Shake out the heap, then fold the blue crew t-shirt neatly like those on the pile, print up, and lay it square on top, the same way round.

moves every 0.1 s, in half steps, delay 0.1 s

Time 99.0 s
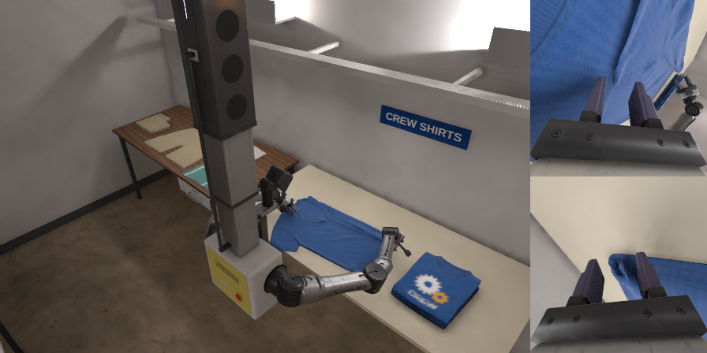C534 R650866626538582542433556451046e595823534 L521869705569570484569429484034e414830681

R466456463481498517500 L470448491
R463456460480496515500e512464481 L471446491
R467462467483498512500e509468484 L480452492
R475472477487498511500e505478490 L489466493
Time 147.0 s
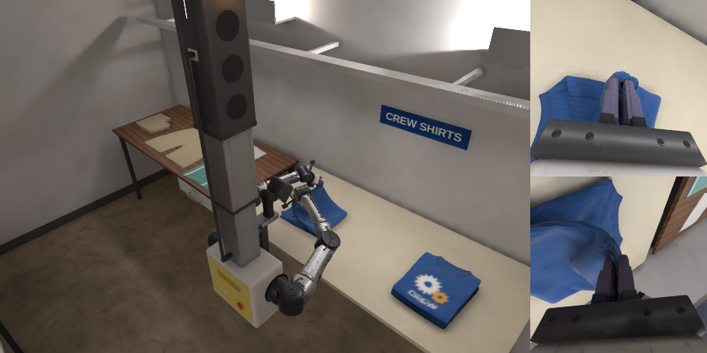C534 R521838694481575563432444547005e553824589 L559837733554570547577482439007e460816679

R471558527502498506500 L472562531493502504500
R472562524502498506500 L476564529491502505500
R477566520502498506500e473530507 L477568525491500505500
R481566519502498506500e473526507 L481568519493500504500
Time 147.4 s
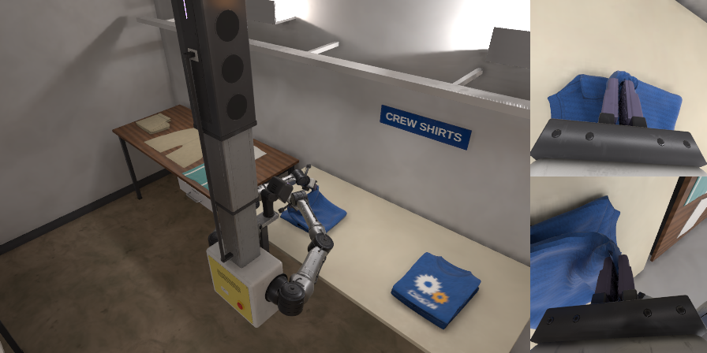C534 R515850699477573564434440545005e545831592 L553850740553574542576480438007e458822680

R484566516 L486566515
R487562511 L489562512
R492554507 L491552510
R495542504 L494540506
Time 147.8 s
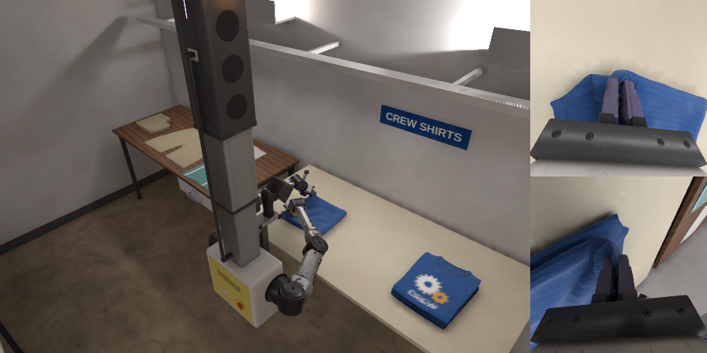C534 R511864703475572564435438544005e539837593 L550864743551576539577480439007e459828679

R499526503 L499524503
R501512502 L501512502
hold
L500500500
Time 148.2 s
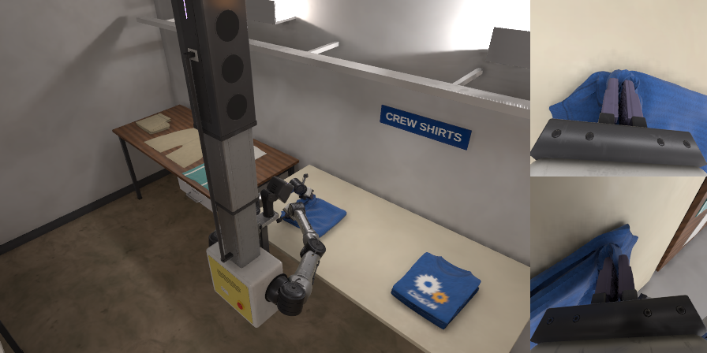C534 R511870704475572565435438544005e537840593 L549870744551576539577480439007e459831678

hold
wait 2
L497502499
L494502496
L494504494
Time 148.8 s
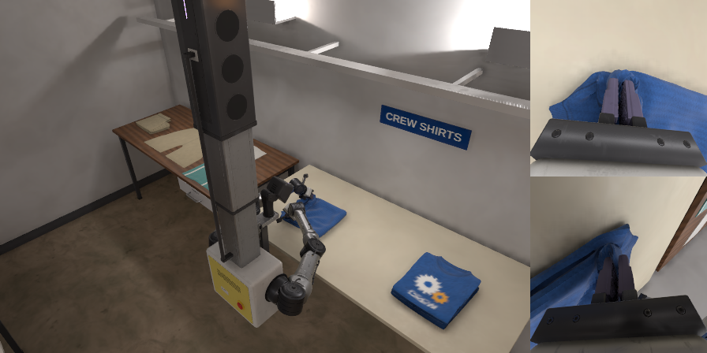C534 R511870704475572564435438544005e537840593 L549870744551576539577480439007e459831679

L496504493e491496505
L494504496498500501500e491494503
L494502496
hold
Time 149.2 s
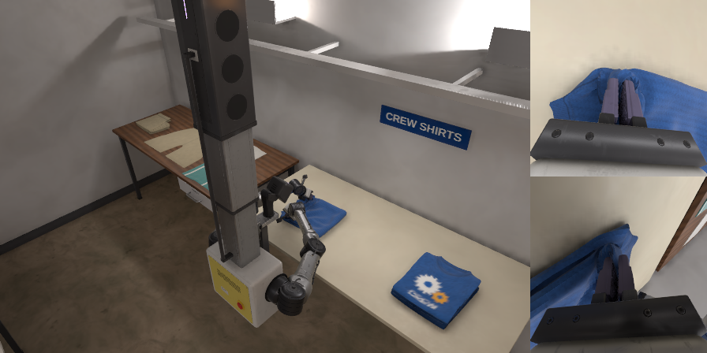C534 R511870704475572564435438544005e537839593 L548871743551576539577480439007e456831679

hold
hold
hold
R500496500500500500521 L500500500500500500521
R500492500
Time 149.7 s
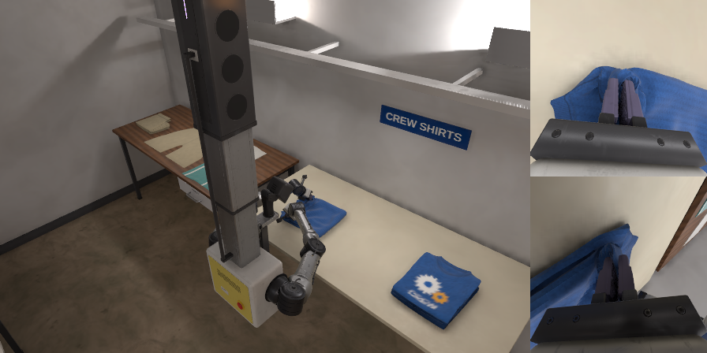C534 R511870704475572564435438544005e537840593 L547871742551577539577480439007e455831680

hold
R499498498
hold
R500500500
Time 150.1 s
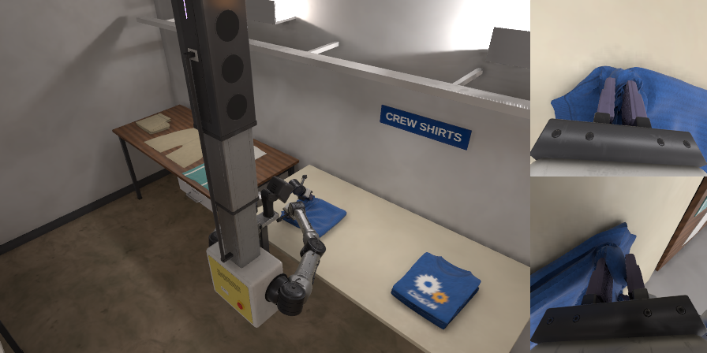C534 R511869704475572564435438544026e537839593 L547871743551577539577480439018e455831680

hold
hold
hold
R498498501503500501503 L491502510
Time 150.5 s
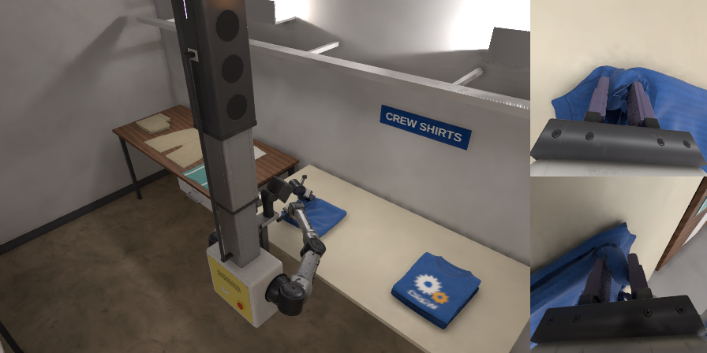C534 R511869704475572564435438544026e537839593 L547871743551577539577480439028e455831680

R497496503504500501505 L479502520497500499505
R495492504505500502500 L470502529497498497500
R494486506505500502509 L467500533497498497508
R497478503505500502500 L468498530495498498500
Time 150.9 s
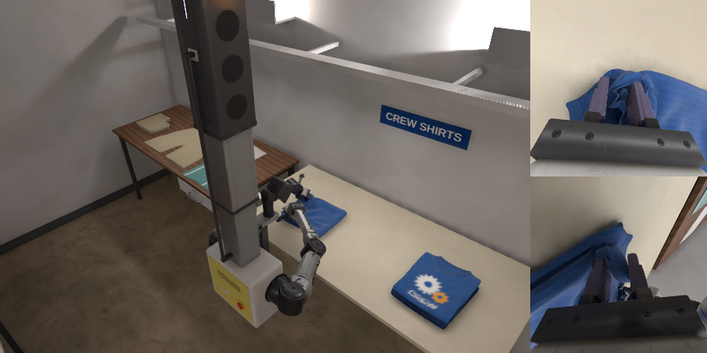C534 R510867704474570566436436542028e538839593 L543871747552577538577478440028e454831680

R501470502504500501508 L471492525494496496508
R502460499503500501500 L475474519494496496500
R502452499500500500500 L477456514494496496500
R505454496494502496500 L485448505492498496500
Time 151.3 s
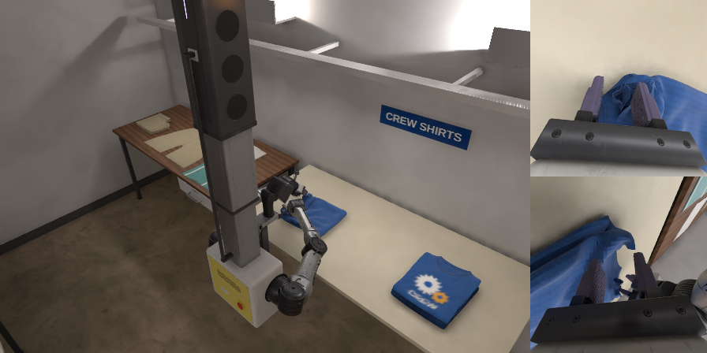C534 R510862704473568568437434541040e539838593 L537869751553577537578474442040e451831681

R511462490489502491504 L489454498492498501505
R516468480487502487500 L492460490492498503500
R524472473487504486503e524466496 L492462488492498501500
R530476464487504486500e535470490 L489462487492498501500
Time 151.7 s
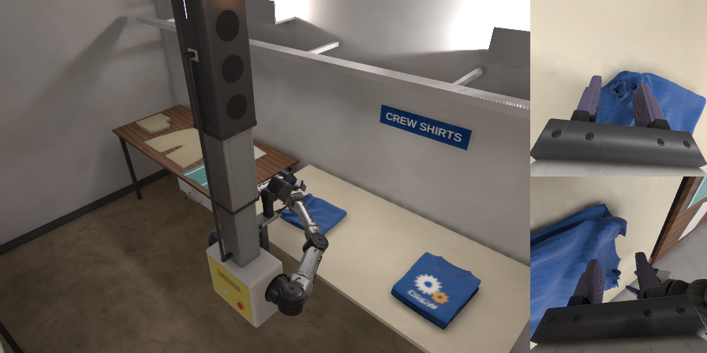C534 R512853702478574564434441545044e541831594 L534859751553578533578471445045e449826682

R534476459485502488500e540474486 L487462487491496503504
R539482455485502488500 L488464489492498503500
R540486457487502487503 L490468489492498501500
R533494461490502491500 L490476489e487482505
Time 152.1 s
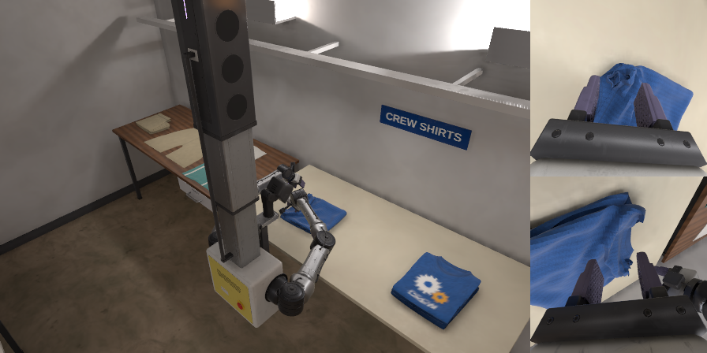C534 R520848693488582556429453553050e549826591 L532850749551581529580468449049e446822683

R524496471494502494500 L491482492496498501500
R513498483 L494492496
R504502494497500499500 L499500498
R502500499
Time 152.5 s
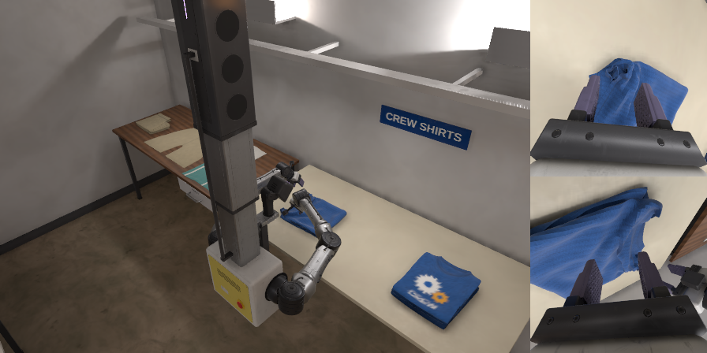C534 R525847688492584553428458556050e555824588 L530847747550582528581467451049e444820684

hold
B500500499
B500500490
B500500473
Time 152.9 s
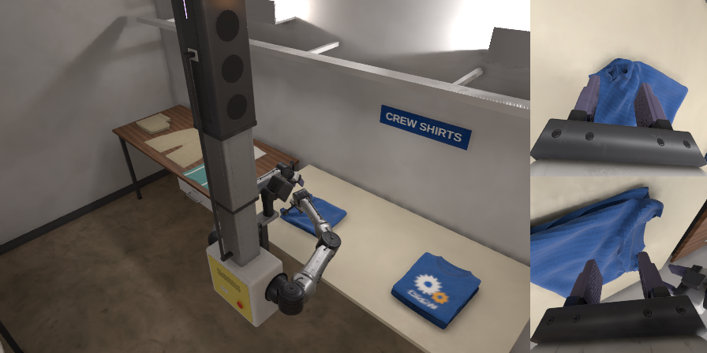C534 R525847687492585552428459556050e555824588 L531847747550582528580467450049e444820684

R502500499 B500500455
B500500442
B500500436
B500500437
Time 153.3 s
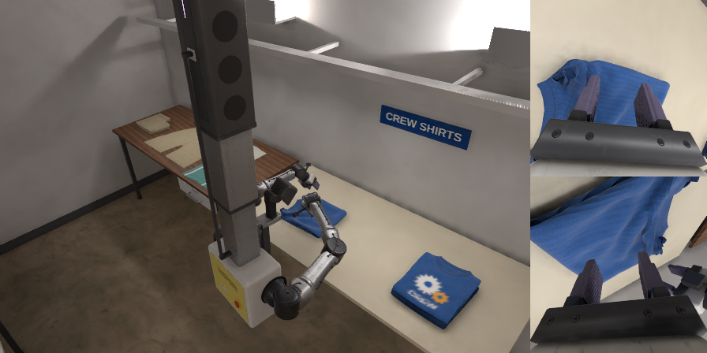C534 R544847677500585553436459565050e559824576 L558847735554582520573467440049e460820684

B500500445
B500500459
B500500478
hold
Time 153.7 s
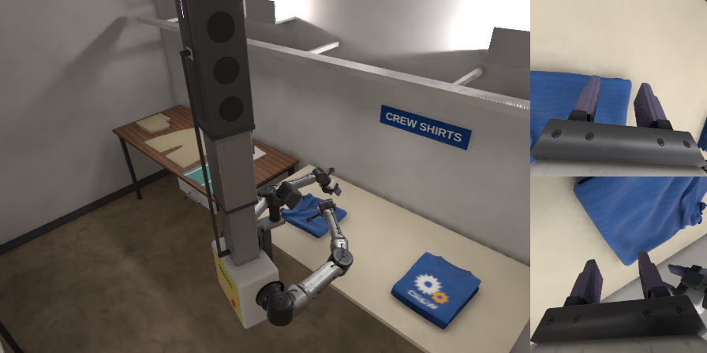C534 R562847664507585553446459573050e563824560 L584847720556582513564467431049e483820682

hold
hold
hold
hold
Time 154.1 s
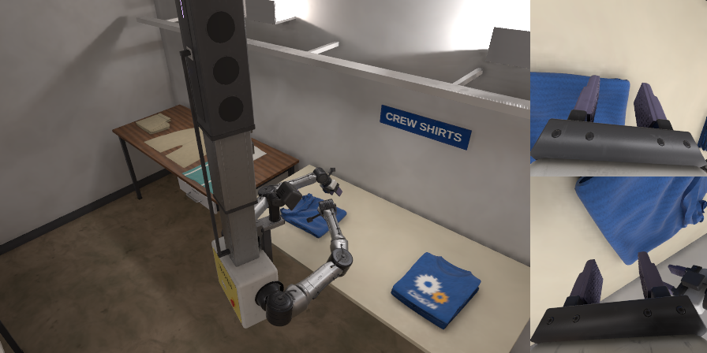C534 R563847663507585553447459574050e564824559 L585847719556582512563467430049e484820682

hold
hold
hold
hold
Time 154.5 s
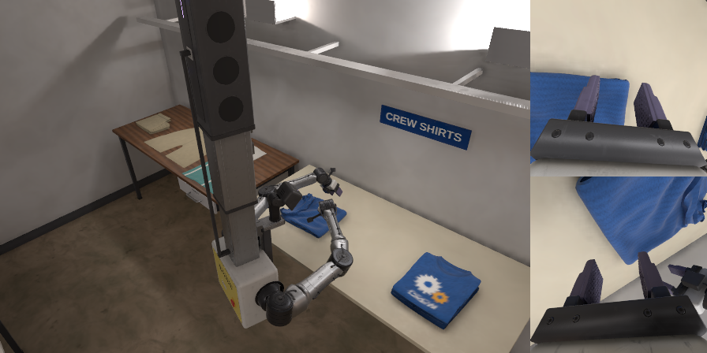C534 R563847663507585553447459574050e564824559 L585847719556582512563467430049e484820682

R500502500 L501502497501500502503
R498510501499496503500 L503510490504500507500
R496520499500492506503 L508520480507498514504
R494530500499488509500 L512532468510498522500
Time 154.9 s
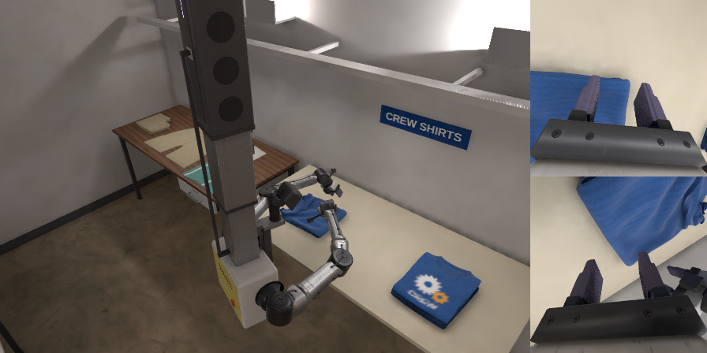C534 R563848663506585552446459573050e563825559 L586848718554583513564469429049e485820682

R493538498499486511505 L516540461514498529500
R491540499498484511500 L517542456517498532500
R493542498498482513500 L517542456517496532504
R492542501500482513500 L515542457515496533500
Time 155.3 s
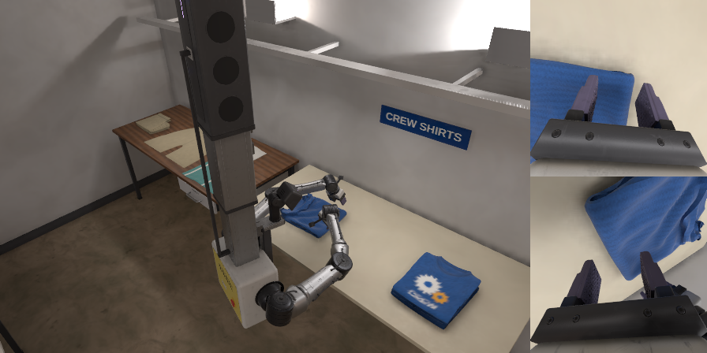C534 R561856663493586551442455568055e563830559 L589857709535591524570492429056e493819677

R494542500499484511503 L515540457515496531500
R493532498499488509500 L513532464513498525500
R495522498498492507500 L509522476508498518500
R498510501 L503510490
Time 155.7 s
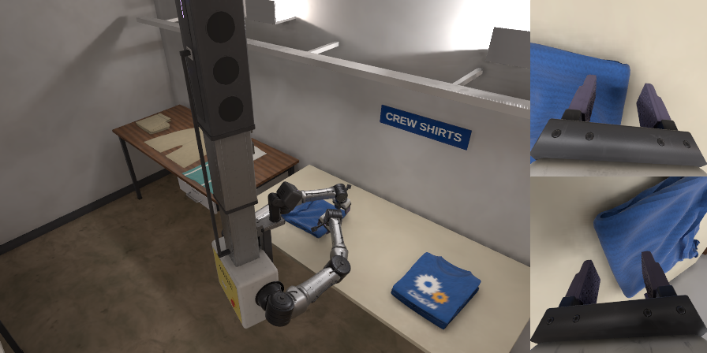C534 R560864663481585550439450562058e561835560 L592864701516593534571513430057e504820669

hold
hold
hold
R492508507 L497514499503500503500
